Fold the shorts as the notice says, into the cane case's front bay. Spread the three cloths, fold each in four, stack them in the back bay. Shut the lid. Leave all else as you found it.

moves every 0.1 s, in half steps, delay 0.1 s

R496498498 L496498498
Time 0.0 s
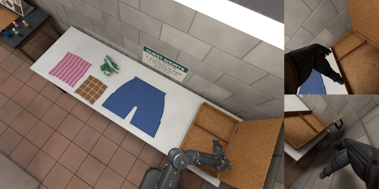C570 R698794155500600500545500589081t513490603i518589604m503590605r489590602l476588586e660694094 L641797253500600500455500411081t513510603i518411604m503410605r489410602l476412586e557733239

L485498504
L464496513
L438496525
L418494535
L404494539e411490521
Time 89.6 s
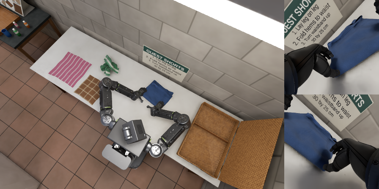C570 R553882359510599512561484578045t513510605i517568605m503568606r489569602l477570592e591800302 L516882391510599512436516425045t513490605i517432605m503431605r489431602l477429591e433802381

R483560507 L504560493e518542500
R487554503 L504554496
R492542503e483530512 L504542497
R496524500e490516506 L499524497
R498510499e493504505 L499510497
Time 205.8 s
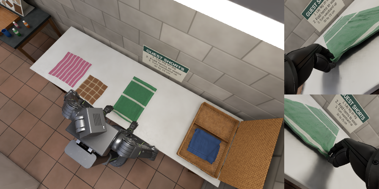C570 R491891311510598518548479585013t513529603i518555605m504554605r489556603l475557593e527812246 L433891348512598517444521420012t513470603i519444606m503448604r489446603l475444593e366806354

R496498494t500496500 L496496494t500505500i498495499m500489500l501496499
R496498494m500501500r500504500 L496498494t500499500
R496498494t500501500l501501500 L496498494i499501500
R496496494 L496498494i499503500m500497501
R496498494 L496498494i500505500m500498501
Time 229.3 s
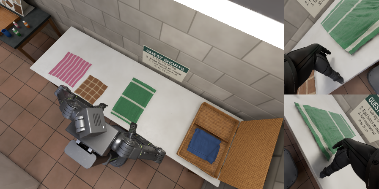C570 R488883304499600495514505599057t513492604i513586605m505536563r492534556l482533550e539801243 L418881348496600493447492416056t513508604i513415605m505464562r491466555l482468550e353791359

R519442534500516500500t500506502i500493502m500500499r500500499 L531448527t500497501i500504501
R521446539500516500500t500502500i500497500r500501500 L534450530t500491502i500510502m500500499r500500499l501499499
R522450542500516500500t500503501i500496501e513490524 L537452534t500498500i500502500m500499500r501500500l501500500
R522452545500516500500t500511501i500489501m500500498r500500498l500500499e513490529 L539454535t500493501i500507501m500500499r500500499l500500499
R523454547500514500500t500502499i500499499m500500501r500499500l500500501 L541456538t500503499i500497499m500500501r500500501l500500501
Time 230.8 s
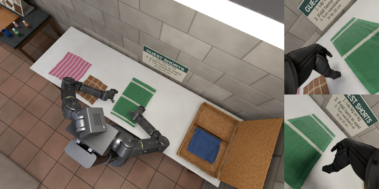C570 R506854339497600495548505588036t513506605i513572606m505536562r492534556l482533550e544796262 L447854376497600495447495416032t513492605i513431606m505463561r492466555l482467549e365784372

R524490546502510501500t501514499i501487499m500500498r500500498l500500498 L539486539t500504500i499494500e534496517
R514494525t500501500i500499500m501500500r499500500l500500499 L521490520e521494512
Ri500503500m500500501r499500500 Li500497500
Ri499507500m500500501r500500501l500500501
L499498497
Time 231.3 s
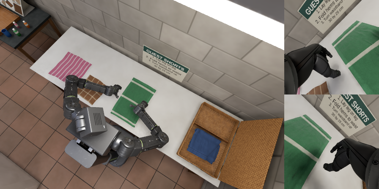C570 R512852349497600496554505584029t513511604i513568605m506536562r491534555l482533549e543796268 L455851385497600496447495416033t513492605i513430605m505463562r492466555l482467550e371783375

hold
R500502500t500499500 L500502500
R502514505 L504514502
R504528511501500498500 L508528506
R504544518e488510514 L513544509503500499500
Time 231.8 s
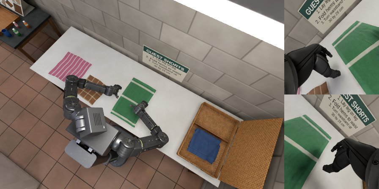C570 R512852349497600496554505584033t513508604i512571605m505536563r492534556l482533550e543796268 L455852385497600496447495416033t513492605i513429606m505463562r492466555l482467550e371783375

R507556521503498499500 L516556513
R508562524504498497500 L516564513504498497500
R507566521 L516566513
R507566521504500497500 L514566512504498497500
R506566519 L513566511
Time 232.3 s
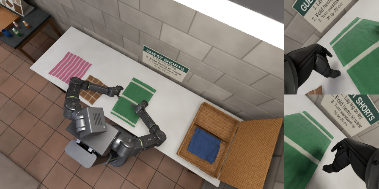C570 R513864354499600497553503585034t513508604i512571605m505536563r492534556l482533550e539800271 L458864388498600497447496415033t513492605i513429606m505463562r492466555l482467550e377789374

R507566517504498500500 L511566510504500497500e533530487
R507568517504498500500 L511568510504500497500e536528487
R508568515504498497500 L511568510
R507568513504500497500 L511568510503498499500
R505568512e465518525 L508568511503498499500
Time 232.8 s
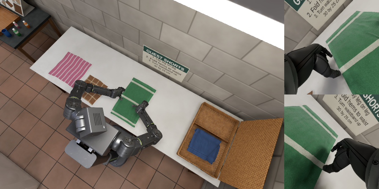C570 R515879358499600499552501585034t513508604i512571605m505536563r492534556l482533550e532805275 L461879390500600499447499415033t513492605i513429606m505463562r492466555l482467550e383796370

R504566509 L506566510
R504556506 L504556506
R503540504 L503540504
R502522501 L500522500
hold
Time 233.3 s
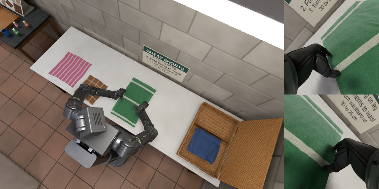C570 R516893361500600500552500585034t513508604i512571605m505536563r492534556l482533550e525809280 L463893393500600500448500414033t513492605i513429606m505463562r492466555l482467550e391803365

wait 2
Lt500501500
Ri501501500
Rt500501500
Rt500503500i500499500 Lt500499500i500502500
Rt500506500i500494500m500500499r500500499 Lt500495500i500505500
Rt501511500i501488500m500500497r500500498l500500498 Lt501486499i501514499m500500498r500500498l501500498
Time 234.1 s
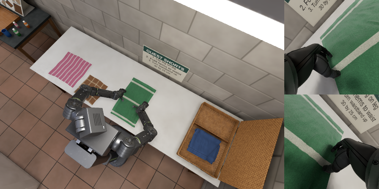C570 R517894361500600500552500585034t512507604i512571605m505536562r492534556l482533550e524809280 L463894393500600500448500414033t513492605i513429605m505463562r492466555l482467550e391803365

Rt501515499i502485499r500500497l501500498 Lt501477496i502522496m500500497
Rt501516498i502485498m500500497 Lt501478496i502520496r500500497
Ri501490498m500500497r500500498l501501498 Lt501487497i501511497m500500497l501500498
Rt500505499i500496499r500500498 Lt500497500i500502500m500500497r500500498
Rt500501500i499500500l500500499 Lt500499501i500501501m500500499l500500499
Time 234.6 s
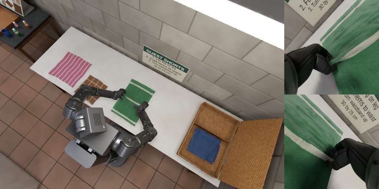C570 R517894361500600500552500585010t513523603i514554604m505537558r492534552l483534547e524809280 L463894393500600500448500415003t513472602i514448603m505463558r492466552l483467548e391803365

Rt500497501i499504501m500500502r500500501l501500501 Lt500505501i499495501m500500502r500500501l500500501
Rt500492501i499508501m500500504l500499502 Lt499511502i498490502m500499503r500500503l500500502
Rt499491501i499509501m500500504r500500502l500499502 Lt499513501i498489501m500499503r500499503l500500502
Rt499491501i499509501m500500502r500500502 Lt499512501i499490501m500500502r500500502
Rt500492501i500508501m500500502l500500502 Lt500509500i500492500l500500501
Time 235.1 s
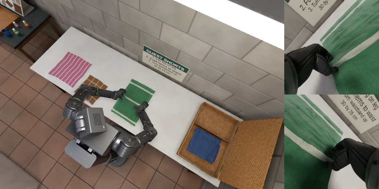C570 R516894361500600500552500585018t513518604i513561604m505536561r492533553l482533549e524809280 L463894393500600500448500414019t512482604i513439605m505463560r492466555l482467549e391803365

Rt500493501i500507501r500500502 Lt500507500m500500501l500500501
Li500496500m500500501
Rt500503500i500499500 Lt500496500i500502500
Rt501511499i501491499m500500499r500500499l500500499 Lt501484499i501513499m500500499r500500499l500500499
Rt502519496i502483497m500500497r500500497l500500498 Lt502473494i502524495m500500497r500500498l500500498
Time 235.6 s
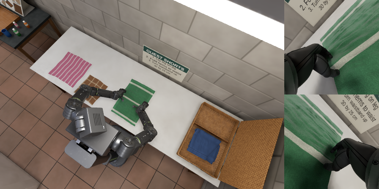C570 R516894361500600500552500585025t512514605i513566605m505536563r492533556l482533550e524809280 L463894393500600500448500414026t512487604i513434605m505463562r492466555l482467550e391803365

Rt502524494i502478495l501500498 Lt503468489i504530490r500500497l501500498
Rt502521493i502481494m500500497r500500497l501500498 Lt502478492i503520493m500500497l501500498
Rt501510498i501492498m500500497l501500498 Lt501490498i501511497m500500497r500500498l501500498
Rt499504500i500497500r500500498 Lt501495499i500507498r500500498l500500498
Rt499501501i500500501m500500497r500500498l500500498 Lt501499501i499503500m500500497r500500498l500500498
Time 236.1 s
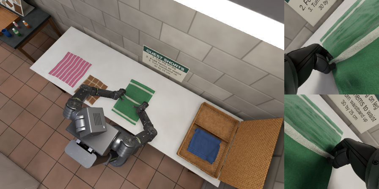C570 R517894361500600500552500585000t514532601i514548602m505536558r492533552l483533547e524809280 L463894393500600500448500414000t512466601i514450603m505463557r492467552l483467547e391803365

Rt499500501r500500498l500500498 Lt502500501i500503500m500500499
Rt499499501i499501501m500500497r500501498 Lt501504502i499499501m500500502r500500501l500500501
Rm500501498l500501499 Lt501509503i499496502m500500507r499499504l499499504
Rt499498501i499501501m500501500 Lt501509502i499495501
Rt500503499i501497499m500500502r499501501l500501500 Lt501501501i500499500m500500504r500500503l500500503
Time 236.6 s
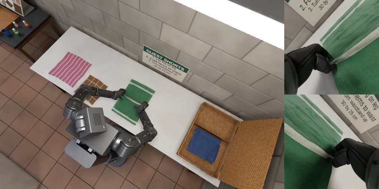C570 R516894361500600500552500585000t514532603i513549604m505537554r492534549l482533545e524809280 L463894393500600500448500414004t512472604i513448605m505463560r492466553l482467548e391803365

Rt500507498i501493498m500500501r499501500l500501500 Lt501493498i501506498m500500499r500500501l501501500
Rt500506498i501494498m500500499r500501499l500501499 Lt501488497i502510497m500500497r500500498l501500498
Rt500505499r500501498 Lt501487496i502511496
Rt501513495i502487495r500501499 Lt502483493i503516493m500500497r500500498l501500498
Rt502523489i504478489 Lt503474487i504525487r500500498l500500498
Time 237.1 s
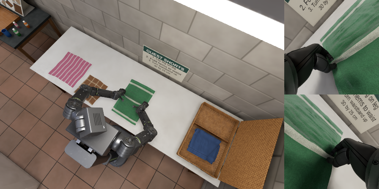C570 R517894361500600500552500585000t514533603i514548604m506537554r492535548l482535544e524809280 L463894393500600500448500414000t513468603i514452604m505463559r492466553l482466548e391803365

Rt503526486i505474486 Lt503474486i503526486m500500497r500500498
Rt503526486m500501499r500500499l500500499 Lt502474486r500500498l500500498
Rt503526485i505474485 Lt503473485i504526485m500500497r500500498l500499498
Rt503527485 Lt504472485r500500498
Li505527484m500500498r500499498l500499498
Ri505473485 Lm500499498
Lr500499499
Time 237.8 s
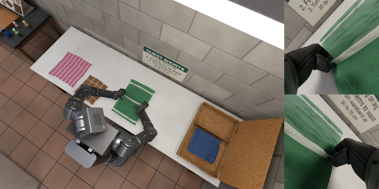C570 R517894361500600500552500585000t514534603i514548604m506538553r492536547l482535543e524809280 L463894393500600500448500414000t513466603i514453604m506463554r492466548l482465544e391803365

Rt503527485 Lr500499499
Rt503528485
Ri505473484m500500499 Lr500499499
hold
Rt503528484 L500500500
L502500501
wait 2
L500500500
hold
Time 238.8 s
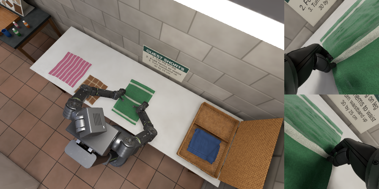C570 R517894361500600500552500585000t514534603i514548604m506538552r492536547l482535543e524809280 L463894393500600500448500414000t513466603i514453604m506462553r492464547l482465543e391803365

hold
R500484500 L500482500
R502462501 L503460504
R503436504 L505434507e479468528
R504418506 L507418508e479460534
R504410509 L507410513e479454534
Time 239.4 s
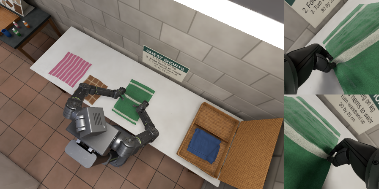C570 R517887362500600500552500585000t514534603i514548604m506538552r492536547l482535543e527807279 L464887394500600500448500414000t513466603i514453604m506462553r492464547l482465543e389801367

R507406513 L508408515e482456531
R510408516 L511408519e487456531
R513408520 L514408521500502500500e490456529
R516410521 L515408523e495456529
R517410524 L516410526
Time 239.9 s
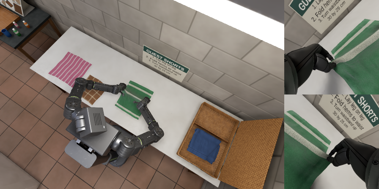C570 R519867365500600500552500585000t514534603i514548604m506538552r492536547l482535543e536801278 L466867398500600500448500415000t513466603i514453604m506462553r492464547l482465543e385791374

R518412527 L518412527
R519412529e521460524 L519412529
R518416531503502499500e519460525 L520414532503500499500
R522418533504502497500 L521418535505502498500
R524420537506502496500 L523420538506502496500
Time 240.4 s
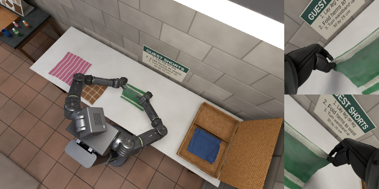C570 R523848372500600501553499585000t514534603i514548604m506538552r492536547l482535543e541792282 L470848405500600501448501415000t513466603i514453604m506462553r492464547l482465543e385782379

R525422539507500495500 L526422542507502495500
R528424543507500495500 L529424546507500495500
R530428544507500495500 L530428548507500495500e521466515
R527440540506502496500 L524440541506500496500
R519456529506502496500 L518456531505500498500
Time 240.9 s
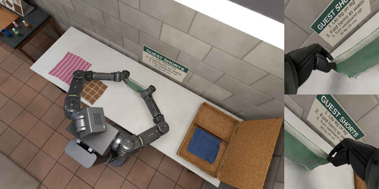C570 R530832381504600506553493584000t514535603i514548604m506538552r492536547l482535543e543786287 L477832415504600506447507416000t513466603i514453604m506462553r492464547l482465543e387776382

R510474516 L510474516
R504486504503500499500 L504486504503500499500
hold
L499498497
hold
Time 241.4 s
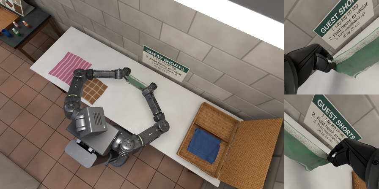C570 R532828384505600508553491584000t514535603i514548604m506538552r492536547l482535543e543783289 L479828418505600508447509416000t513466603i514453604m506462553r492464547l482465543e390773384

hold
hold
hold
hold
hold
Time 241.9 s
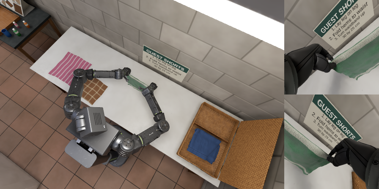C570 R532828384505600508553491584000t514535603i514548604m506538552r492536547l482535543e543783289 L479828418505600508447509416000t513466603i514453604m506462553r492464547l482465543e390773384

hold
hold
hold
hold
hold
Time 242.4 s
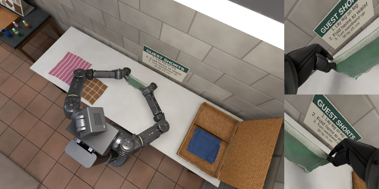C570 R532828384505600508553491584000t514535603i514548604m506538552r492536547l482535543e543783289 L479828418505600508447509416000t513466603i514453604m506462553r492464547l482465543e390773384

hold
hold
hold
hold
hold
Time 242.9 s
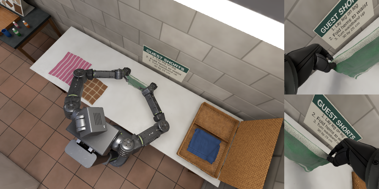C570 R532828384505600508553491584000t514535603i514548604m506538552r492536547l482535543e543783289 L479828418505600508447509416000t513466603i514453604m506462553r492464547l482465543e390773384

hold
hold
hold
hold
hold
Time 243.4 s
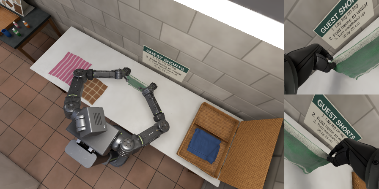C570 R532828384505600508553491584000t514535603i514548604m506538552r492536547l482535543e543783289 L479828418505600508447509416000t513466603i514453604m506462553r492464547l482465543e390773384

hold
hold
hold
hold
hold
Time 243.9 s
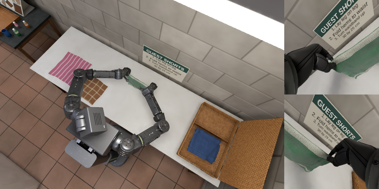C570 R532828384505600508553491584000t514535603i514548604m506538552r492536547l482535543e543783289 L479828418505600508447509416000t513466603i514453604m506462553r492464547l482465543e390773384

hold
hold
hold
hold
hold
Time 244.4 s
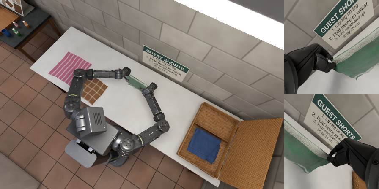C570 R532828384505600508553491584000t514535603i514548604m506538552r492536547l482535543e543783289 L479828418505600508447509416000t513466603i514453604m506462553r492464547l482465543e390773384

hold
hold
hold
hold
hold
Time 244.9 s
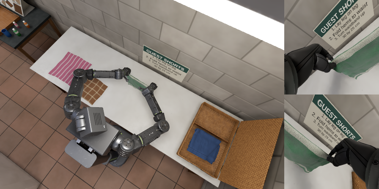C570 R532828384505600508553491584000t514535603i514548604m506538552r492536547l482535543e543783289 L479828418505600508447509416000t513466603i514453604m506462553r492464547l482465543e390773384

hold
R496512494 L496510491
R491524487 L491524487501500498500
R487540478503500499500 L487540478
R483548471504500497500 L483548471504500497500
R481554466504500497500 L479554465
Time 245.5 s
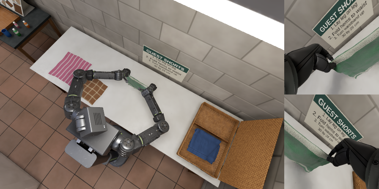C570 R531831383505600508553491584000t514535603i514548604m506538552r492536547l482535543e543785288 L478831417505600508447510416000t513466603i514453604m506462553r492464547l482465543e388775383

R478554462504500497500e496524476 L478552464504500497500
R475550461504500497500 L477550462504500497500
R474548458504500497500 L476548459505500498500
R473548455504500497500 L473548455505500498500
R473546455505500498500i505472483 L473546455504500497500e480522486
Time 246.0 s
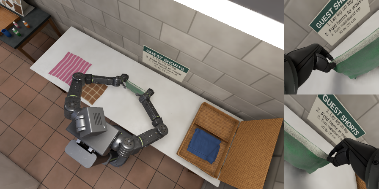C570 R526843376507599511553487584000t514535603i514548604m506538552r492536547l482535543e542791282 L473843409507599511447513416000t513466603i514452604m506462553r492464547l482465543e384781380

R471546454505500498500 L471546454504500496500
R471546454505500498500 L471546454
R471546454504500497500 L471546454504500497500
R473546455504500497500 L473546455504500497500
R473546455504500497500e490522475 L473546455505500498500
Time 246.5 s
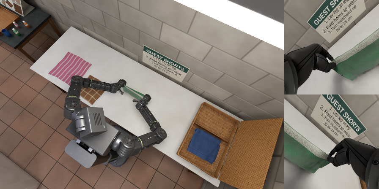C570 R520853366509599514553483583000t514535603i514548604m506538552r492536547l482535543e540797275 L467853400509599514447517417000t513466603i514452604m506462553r492464547l482465543e379787376

R475548456504500497500e489520477 L473548455505500498500
R475548456504500497500 L473548455
R473548455504500497500 L473548455504500497500
R473546455504500497500 L475546456504500497500
R473546455504500497500 L473546455504500497500e491524478
